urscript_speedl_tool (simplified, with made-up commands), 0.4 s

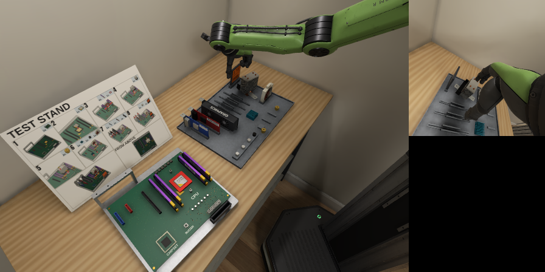R 129 564 793, 6 100 5, 75 -8 66, 82, tips 15 -1 125, 24 95 125, 7 95 126, -10 40 66. Base. Camera 730, 0 78 63, 100 0 0

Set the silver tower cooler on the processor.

speedl(in_tool([0.001, -0.002, 0.001, 0.00, 0.00, 0.00]), a=5)
rq_move(39)
set_thumb([0.000, 0.000, 0.000])
set_index([0.000, 0.000, 0.000])
set_middle([0.000, 0.000, 0.000])
set_ring([0.000, 0.000, 0.000])
set_base([0.002, 0.000, -0.309])
